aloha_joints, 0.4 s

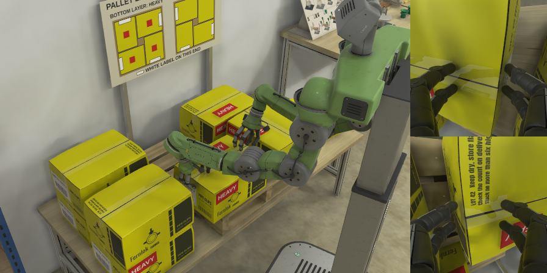R joints 8 -27 67 60 65 -119 -40, 474 -149 289, 12 40 -91, 23 88 42, 63, tips 18 -38 147, 18 41 147, -18 41 147, -18 -46 147. L joints 3 9 50 34 67 -124 -63, 547 122 277, -11 -41 -91, 24 87 -42, 71, tips 20 45 148, 18 -42 147, -18 -42 147, -18 46 146. Torso joints 647. Base. Camera -227 1293 1529, 43 -68 -60, -85 -53 0
[0.053, 0.150, 0.875, 0.587, 1.173, -2.162, -1.096, 0.56, 0.020, 0.045, 0.148, 0.018, -0.042, 0.147, -0.018, -0.042, 0.147, -0.018, 0.046, 0.146, 0.146, -0.465, 1.166, 1.055, 1.135, -2.072, -0.690, 0.50, 0.018, -0.038, 0.147, 0.018, 0.041, 0.147, -0.018, 0.041, 0.147, -0.018, -0.046, 0.147, 0.647, 0.000, 0.000, 0.000]

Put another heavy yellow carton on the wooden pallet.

[0.005, 0.115, 0.889, 0.607, 1.160, -2.131, -1.066, 0.47, 0.019, 0.042, 0.148, 0.018, -0.040, 0.147, -0.018, -0.040, 0.147, -0.018, 0.044, 0.146, 0.146, -0.500, 1.289, 1.051, 1.213, -2.193, -0.581, 0.49, 0.018, -0.037, 0.148, 0.018, 0.041, 0.147, -0.018, 0.041, 0.147, -0.018, -0.045, 0.147, 0.646, 0.000, 0.000, 0.000]
